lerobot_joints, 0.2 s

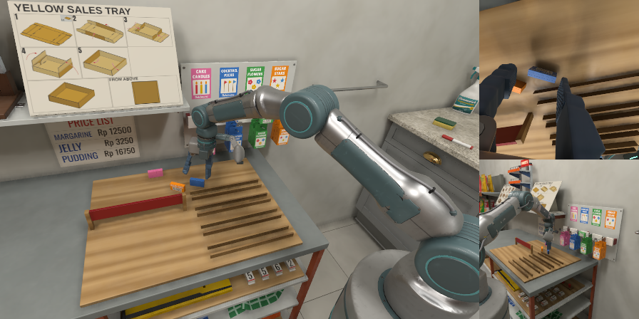R joints -18 60 58 0 62 -125, 721 224 872, 0 0 -100, -60 -80 -1, 69. Torso joints 168. Base. Camera -17 554 1507, 69 -44 -57, -49 -87 7
{"j1.pos": -18.0, "j2.pos": 59.9, "j3.pos": 57.8, "j4.pos": 0.1, "j5.pos": 61.7, "j6.pos": -124.9, "grip.pos": 77, "t1.pos": 167.8, "forward.pos": 0.0, "left.pos": 0.0, "turn_left.pos": 0.0}

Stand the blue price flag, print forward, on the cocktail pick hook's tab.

{"j1.pos": -18.1, "j2.pos": 62.5, "j3.pos": 56.5, "j4.pos": 0.0, "j5.pos": 60.5, "j6.pos": -124.2, "grip.pos": 77, "t1.pos": 167.8, "forward.pos": 0.0, "left.pos": 0.0, "turn_left.pos": 0.0}
